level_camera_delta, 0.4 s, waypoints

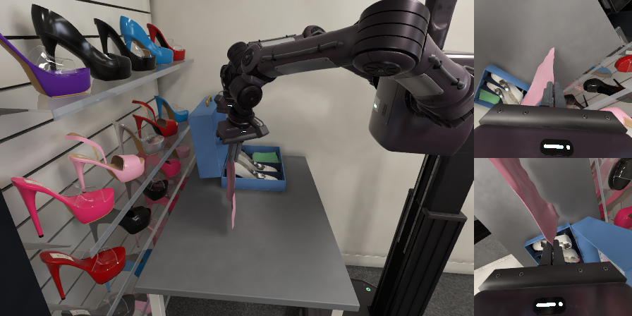R -5 331 960, 4 100 8, -90 0 43, 2. L -4 331 722, -14 97 22, -85 0 -53, 2. Base. Camera 629, 1 42 91, 100 -2 0

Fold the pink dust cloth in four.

R531517501500500500498 L529517500497501499498 B500500500
